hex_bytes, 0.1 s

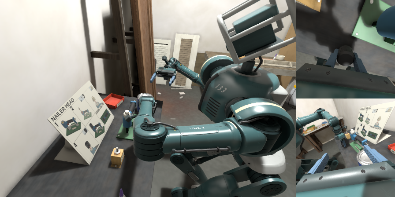R 99 436 903, -40 27 -87, -89 10 44, 110. L 16 605 611, 0 100 2, 1 -2 100, 45. Base. Camera 1271, 3 52 85, 100 -5 0

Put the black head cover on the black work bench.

8008008008008008000008007FF818800800800AE2800800800
